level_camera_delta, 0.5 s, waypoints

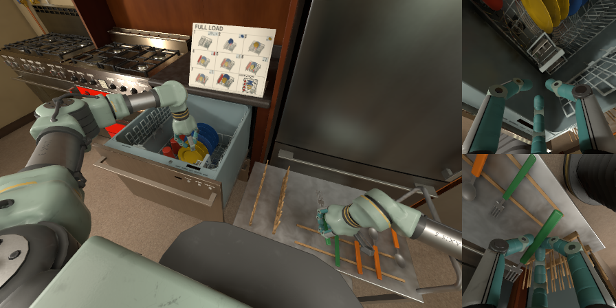R 323 619 222, -6 98 20, -99 -8 7, 10, tips 0 -18 147, 7 7 145, -8 7 144. L -173 532 530, 5 100 0, 55 -3 83, 26, tips 0 21 146, 18 -11 146, -18 -10 146. Base. Head 20 48. Camera 921, 0 74 67, 100 0 0

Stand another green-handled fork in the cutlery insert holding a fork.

R464445522529464505490t500512494i494490495m504492496 L568428461479463497501t500500500i500500500m500499500 B500500500
